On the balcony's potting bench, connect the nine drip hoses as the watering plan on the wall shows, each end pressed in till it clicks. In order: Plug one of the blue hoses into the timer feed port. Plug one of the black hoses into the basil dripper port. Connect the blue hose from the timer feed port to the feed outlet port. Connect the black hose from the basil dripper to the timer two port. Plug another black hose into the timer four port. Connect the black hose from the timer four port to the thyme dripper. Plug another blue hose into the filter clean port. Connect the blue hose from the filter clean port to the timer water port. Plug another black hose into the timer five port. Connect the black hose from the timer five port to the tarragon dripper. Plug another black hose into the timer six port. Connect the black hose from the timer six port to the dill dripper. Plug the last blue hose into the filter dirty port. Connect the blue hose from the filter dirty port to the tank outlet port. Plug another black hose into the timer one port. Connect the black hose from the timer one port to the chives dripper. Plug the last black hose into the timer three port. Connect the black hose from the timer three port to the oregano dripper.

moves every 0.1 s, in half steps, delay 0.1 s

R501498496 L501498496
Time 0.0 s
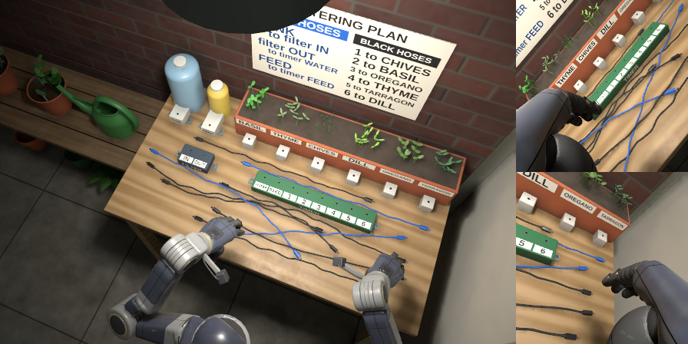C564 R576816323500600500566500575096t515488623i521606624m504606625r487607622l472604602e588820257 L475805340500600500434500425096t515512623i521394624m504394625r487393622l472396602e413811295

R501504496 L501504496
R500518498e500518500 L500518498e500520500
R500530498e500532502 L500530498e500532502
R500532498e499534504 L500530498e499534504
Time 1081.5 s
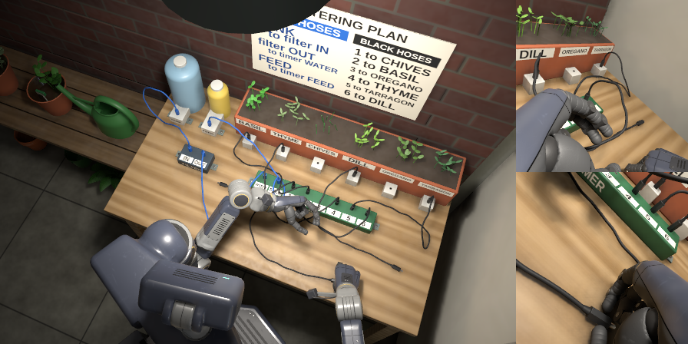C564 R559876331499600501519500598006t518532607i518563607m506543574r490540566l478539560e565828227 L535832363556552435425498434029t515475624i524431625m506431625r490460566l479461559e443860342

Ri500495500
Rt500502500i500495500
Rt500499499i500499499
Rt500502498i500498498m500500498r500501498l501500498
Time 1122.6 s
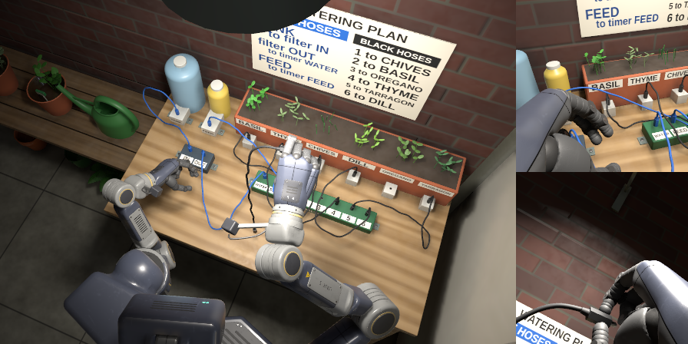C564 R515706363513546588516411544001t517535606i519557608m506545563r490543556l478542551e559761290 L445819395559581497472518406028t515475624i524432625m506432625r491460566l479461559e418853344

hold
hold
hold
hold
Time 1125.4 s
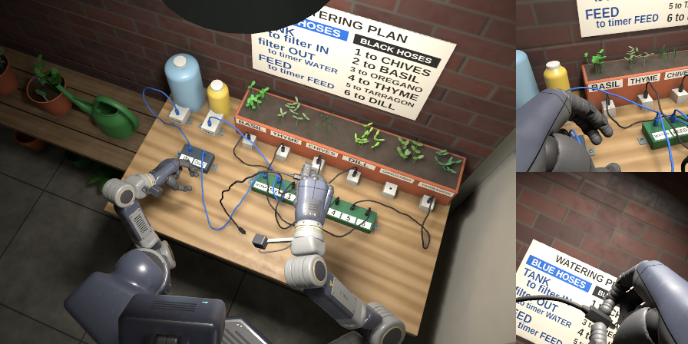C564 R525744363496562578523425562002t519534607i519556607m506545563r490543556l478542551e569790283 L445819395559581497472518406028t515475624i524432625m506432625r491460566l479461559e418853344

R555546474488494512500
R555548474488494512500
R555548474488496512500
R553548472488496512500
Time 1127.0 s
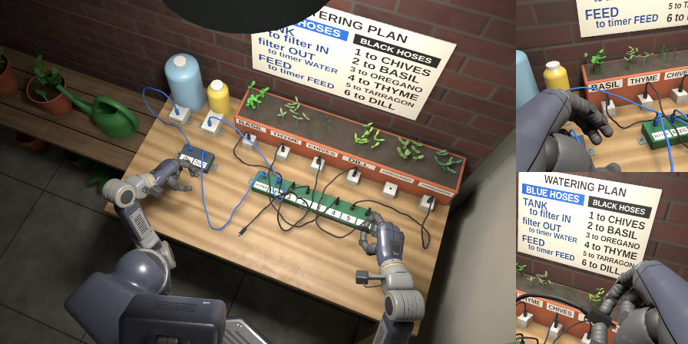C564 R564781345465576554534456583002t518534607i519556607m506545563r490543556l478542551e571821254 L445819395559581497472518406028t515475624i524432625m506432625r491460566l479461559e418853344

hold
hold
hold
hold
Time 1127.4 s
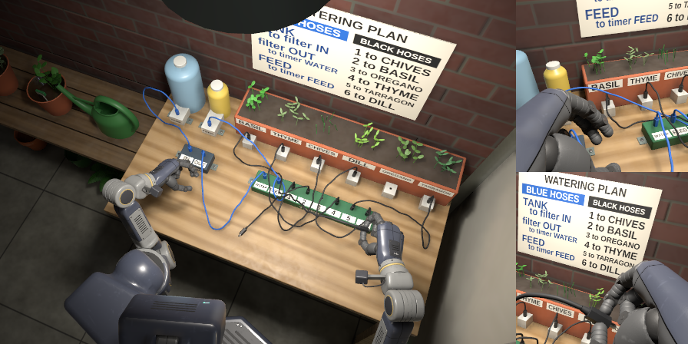C564 R564781345465576554534456583002t518534607i519556607m506545563r490543556l478542551e571821254 L445819395559581497472518406028t515475624i524432625m506432625r491460566l479461559e418853344

hold
R514492476501504494500
R532488452500506488500
R542484438500508486500
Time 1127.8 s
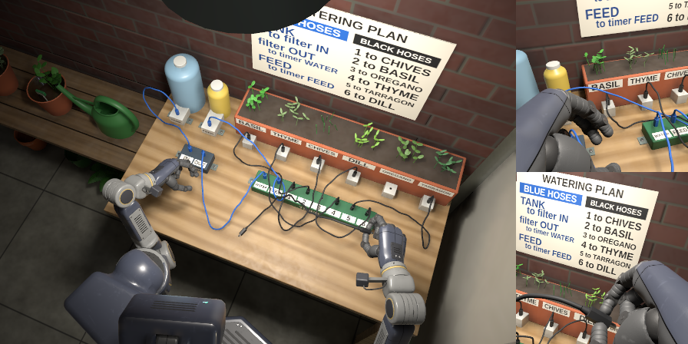C564 R566780342468577555534455582002t518534607i519556607m506545563r490543556l478542551e572821253 L445819395559581497472518406028t515475624i524432625m506432625r491460566l479461559e418853344

R544482434500508486500
R546484434498508484500
R546484434498508484500e507488457
R544484434500508484500e503490456
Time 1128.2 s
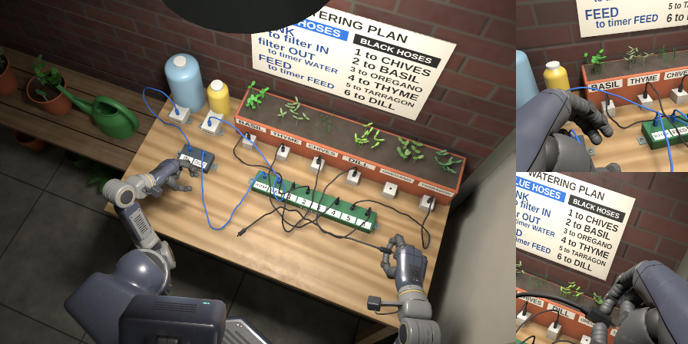C564 R577777328481580557534451580002t518534607i519556607m506545563r490543556l478542551e573819245 L445819395559581497472518406028t515475624i524432625m506432625r491460566l479461559e418853344

R544484436500508484500e502492462
R539486445498506486500
R531488456500506490500
R516494474
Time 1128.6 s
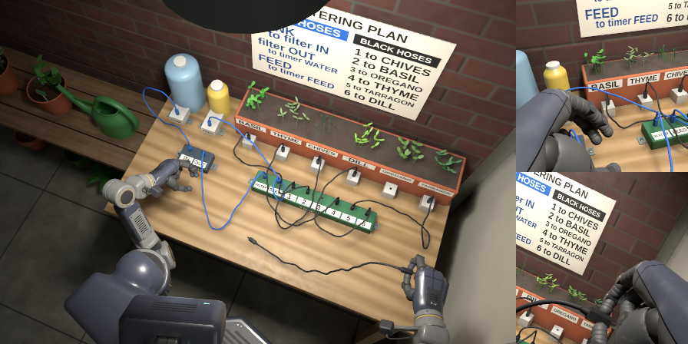C564 R587774315494582557532447579002t518534607i519556607m506545563r490543556l478542551e574817237 L445819395559581497472518406028t515475624i524432625m506432625r491460566l479461559e418854344

hold
hold
hold
hold
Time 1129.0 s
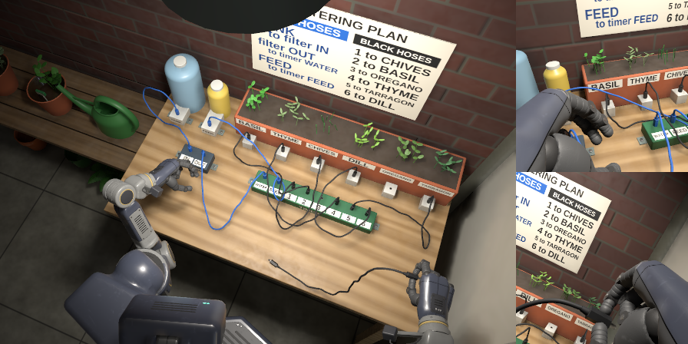C564 R589774313495582557533447578002t518534607i519556607m506545563r490543556l478542551e574817235 L445819395559581497472518406028t515475624i524432625m506432625r491460566l479461559e418854344

hold
hold
hold
hold
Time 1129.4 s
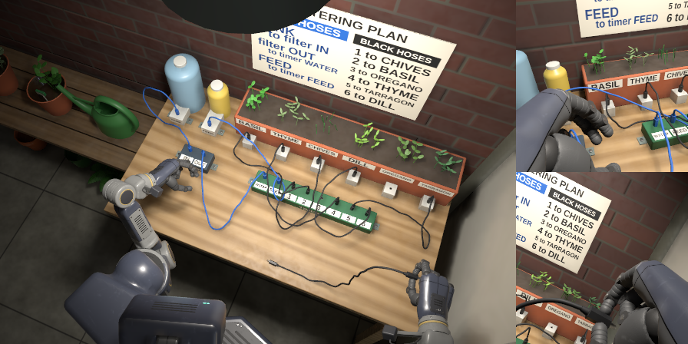C564 R589774313495582557533447578002t518534607i519556607m506545563r490543556l478542551e574817235 L445819395559581497472518406028t515475624i524432625m506432625r491460566l479461559e418854344

hold
R480478509505500497500
R462458521509502493500
R454450525509502493500
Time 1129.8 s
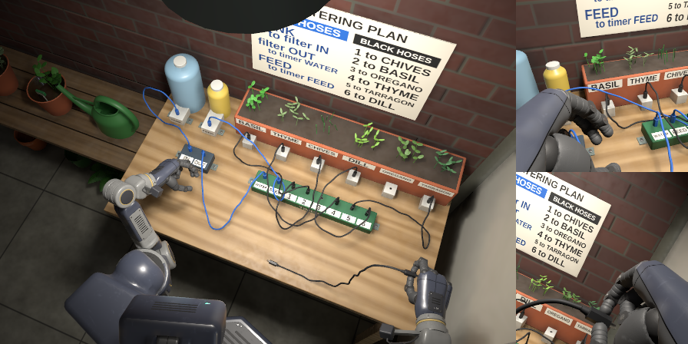C564 R586770315496580559532445577002t518534607i519556607m506545563r490543556l478542551e574816236 L446819395559581497472518406028t515475624i524432625m506432625r491460566l479461559e418854344

R451448527511500494500
R453448527511500494500
R453450527511502494500t500508496
R453448527513502494500e511466520
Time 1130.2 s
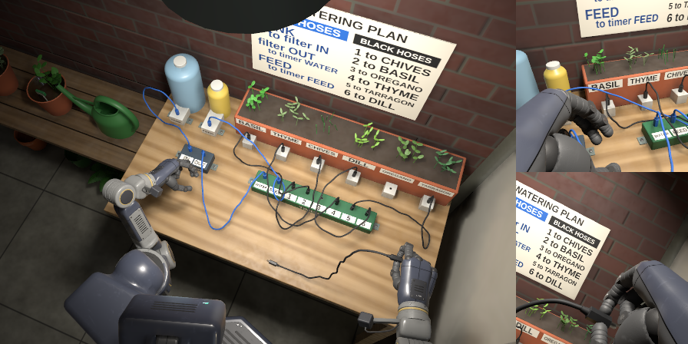C564 R576759321501576565530437572002t518534607i519556607m506545563r490543556l478542551e577810241 L445819395559581497472518406028t515475624i524432625m506432625r491460566l479461559e418854344

R452448525513502494500
R452448525511500494500
R453450527511500494500
R453448527511502494500
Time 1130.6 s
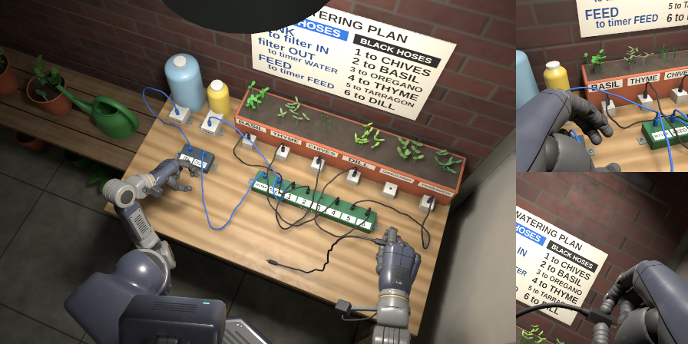C564 R566748328505569572527430566001t517535606i519556607m506545563r490543556l478542551e579801246 L445819395559581497472518406028t515475624i524432625m506432625r491460566l479461559e418854344

R454448525511502494500
R454448525511500494500
R456448526511500496500
R456446526511500496500
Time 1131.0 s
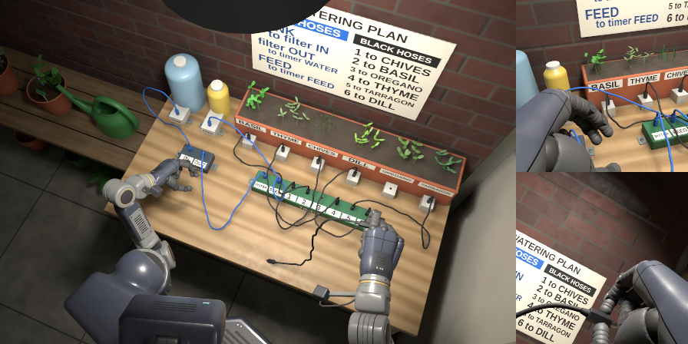C564 R555734335509562578524423559001t517535606i519556607m506545563r490543556l478542551e580788256 L445819395559581497472518406028t515475624i524432625m506432625r491460566l479461559e418854344

R456446526511500494500e493448529
R456446526511500494500
R458446524511500496500
R456448526509500495500
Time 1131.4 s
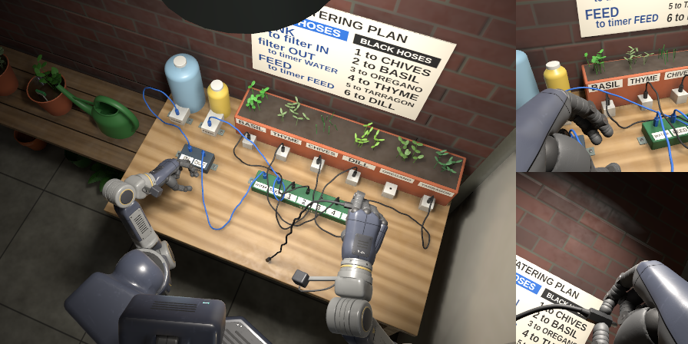C564 R545722341511556582521418553001t517535606i519556607m506545563r490543556l478542551e578777263 L445819395559581497472518406028t515475624i524432625m506432625r491460566l479461559e418854344

R455452530509500495500
R452456535509498497500
R452462539509498497500e476458535
R449468541507500497500
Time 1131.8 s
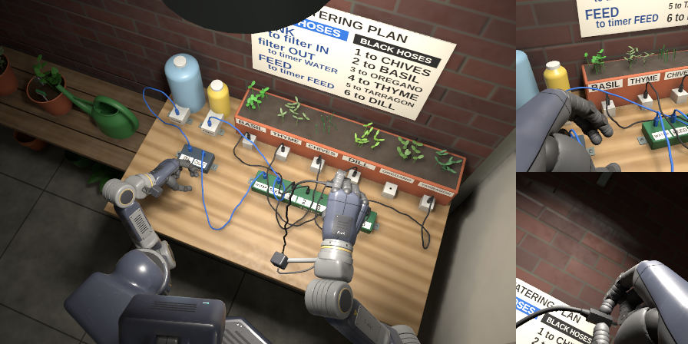C564 R536713349512551585519415549001t517535606i519556607m506545563r490543556l478542551e574769269 L445819395559581497472518406028t515475624i524432625m506432625r491460566l479461559e418854344

R449474541507500497500
R449480545e464486561
R448486549504498499500e459494567
R448490551e458494560
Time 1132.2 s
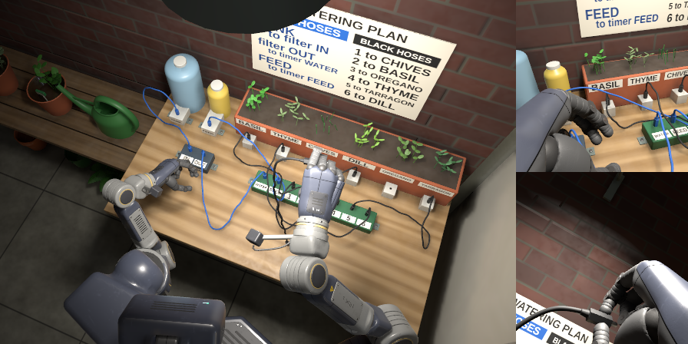C564 R523708361513548587516413546001t516535606i519556607m506545563r490543556l478542551e565762283 L445819395559581497472518406028t515475624i524432625m506432625r491460566l479461559e418853344

R450490549t503507497i501494497e454500562
R455490544504500501500e458502552
R462494535
R479496517502498498500
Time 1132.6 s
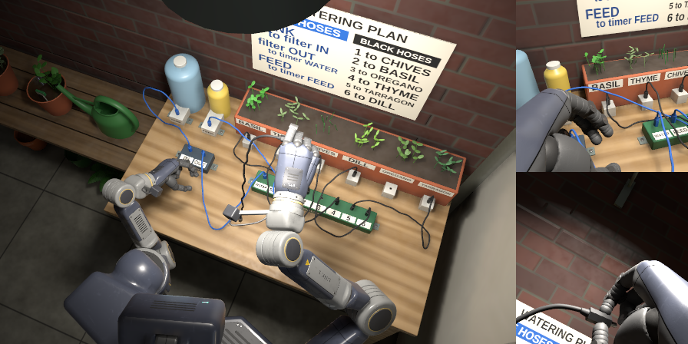C564 R514706370513546588516412544001t517534606i519556608m506545563r490543556l478542551e557761292 L445819395559581497472518406028t515475624i524432625m506432625r491460566l479461559e418853344

R494496501
hold
hold
hold
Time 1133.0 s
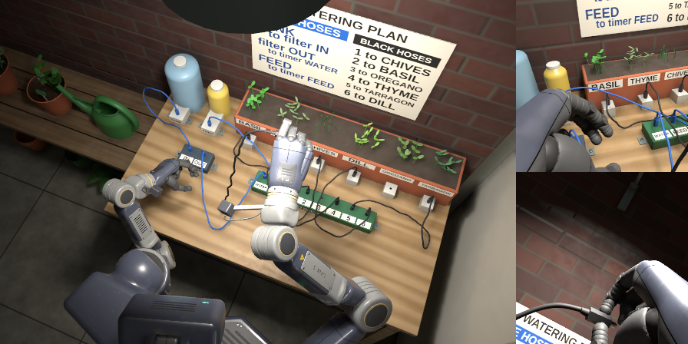C564 R512706372512546588515412544001t518534606i519556608m506545563r490543556l478542551e555760294 L445819395559581497472518406028t515475624i524432625m506432625r491460566l479461559e418853344

hold
hold
hold
hold
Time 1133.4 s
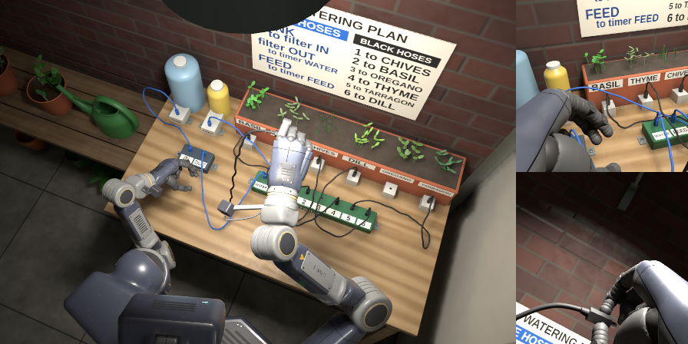C564 R512706372512546588515412544001t518534606i519556608m506545563r490543556l478542551e555760294 L445819395559581497472518406028t515475624i524432625m506432625r491460566l479461559e418853344

hold
hold
hold
hold
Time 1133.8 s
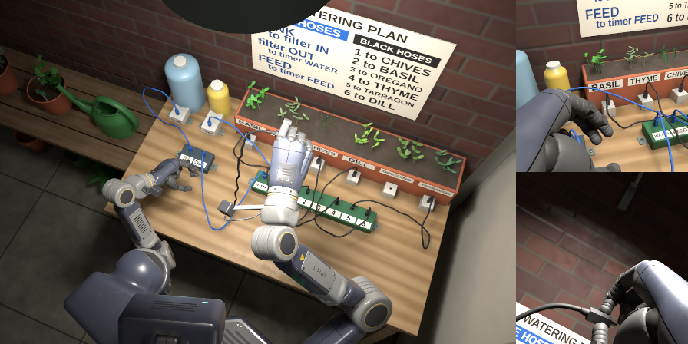C564 R512706372512546588515412544001t518534606i519556608m506545563r490543556l478542551e555760294 L445819395559581497472518406028t515475624i524432625m506432625r491460566l479461559e418853344

hold
hold
hold
hold
